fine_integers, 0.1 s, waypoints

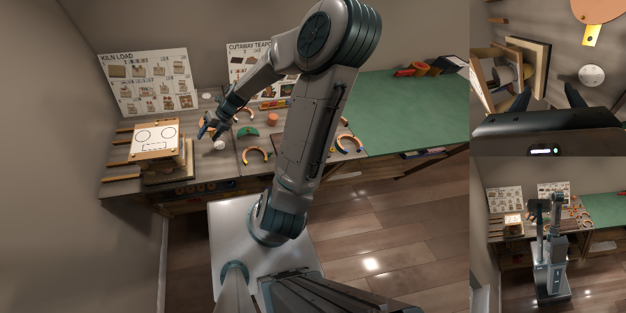R 432 185 947, -16 61 -78, 20 -75 -63, 68. Base. Camera -9 139 1493, 51 -9 -86, -17 -99 0
43201,18545,94682,-24408,-3228,1122,6767,0,0,0

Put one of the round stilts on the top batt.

44200,15886,91503,-28203,-3691,614,8491,-4,6,6
